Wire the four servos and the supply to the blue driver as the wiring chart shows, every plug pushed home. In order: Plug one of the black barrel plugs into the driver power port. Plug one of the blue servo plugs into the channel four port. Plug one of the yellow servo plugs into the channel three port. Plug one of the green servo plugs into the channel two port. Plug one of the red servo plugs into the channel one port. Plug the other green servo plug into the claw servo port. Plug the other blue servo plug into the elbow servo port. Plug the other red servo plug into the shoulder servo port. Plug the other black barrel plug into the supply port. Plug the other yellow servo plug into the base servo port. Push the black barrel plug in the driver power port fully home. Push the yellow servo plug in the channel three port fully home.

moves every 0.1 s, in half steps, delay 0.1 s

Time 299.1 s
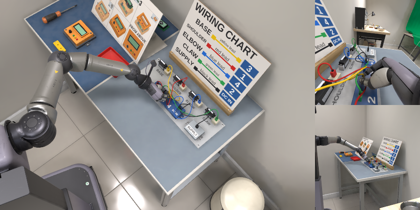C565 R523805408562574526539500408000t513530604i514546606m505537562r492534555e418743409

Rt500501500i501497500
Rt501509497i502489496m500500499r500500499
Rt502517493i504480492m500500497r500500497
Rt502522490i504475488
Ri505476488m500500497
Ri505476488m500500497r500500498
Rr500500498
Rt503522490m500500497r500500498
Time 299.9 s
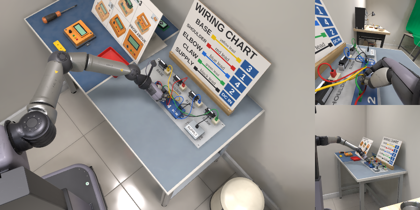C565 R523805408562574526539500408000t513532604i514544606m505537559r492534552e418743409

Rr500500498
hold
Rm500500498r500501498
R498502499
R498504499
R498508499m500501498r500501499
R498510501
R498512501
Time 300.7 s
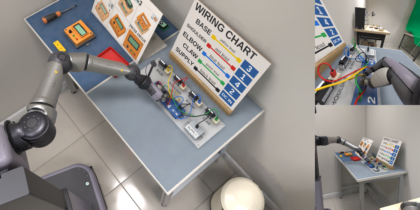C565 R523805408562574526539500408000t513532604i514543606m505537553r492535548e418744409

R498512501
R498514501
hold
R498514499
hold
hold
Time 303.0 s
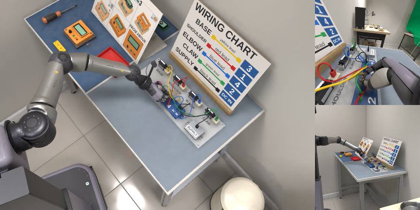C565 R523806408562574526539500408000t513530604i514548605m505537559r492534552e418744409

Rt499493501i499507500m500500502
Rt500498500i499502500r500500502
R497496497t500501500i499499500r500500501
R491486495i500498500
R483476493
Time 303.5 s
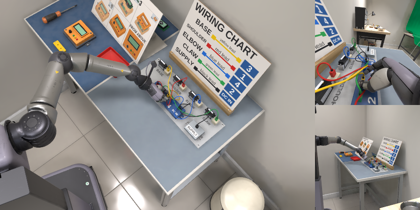C565 R523806408562574526539500408010t512523605i512556605m505537562r492534555e418744409

R472464488
R463454483t500496500i500504500
R451444477500498500500t500487500i500513500
R440434470500496500500t500479500i500521500
R431424458500492500500t500474500i500525500
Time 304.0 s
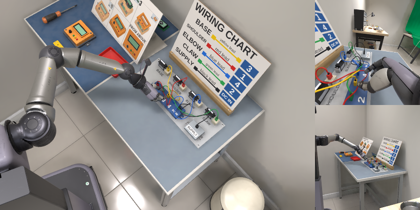C565 R516797405561574527540500408020t512517605i513562605m505537562r492534555e412736410

R425420450500490500500t500477499i500523498
R427422445500488500500t500484498
R433430445500490500500
R447442449500490500500
R458454458500492500500
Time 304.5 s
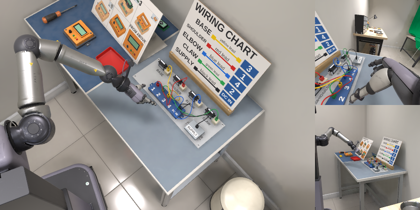C565 R502782395559574531546501411060t512490603i513588604m505537562r492534555e399715406

R475470472
hold
R495496494
hold
hold
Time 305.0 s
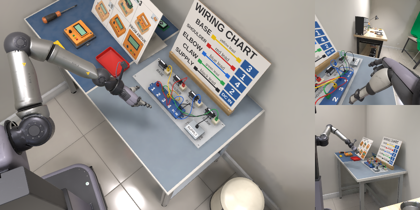C565 R497776390558574534549501413061t512489603i513589604m505537562r492534555e395707401

hold
hold
R498498499
hold
hold
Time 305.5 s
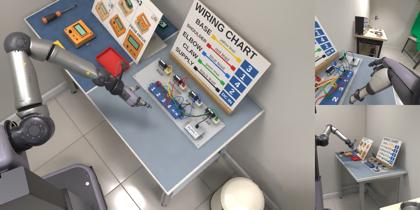C565 R497776390558574533549501413061t512489603i513589604m505537562r492534555e395707401

hold
hold
hold
hold
hold
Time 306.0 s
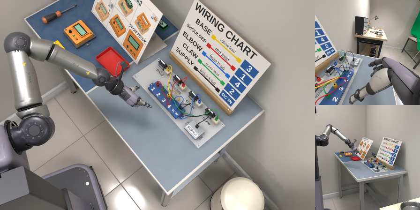C565 R497776390558574533549501413061t512489603i513589604m505537562r492534555e395707401

done
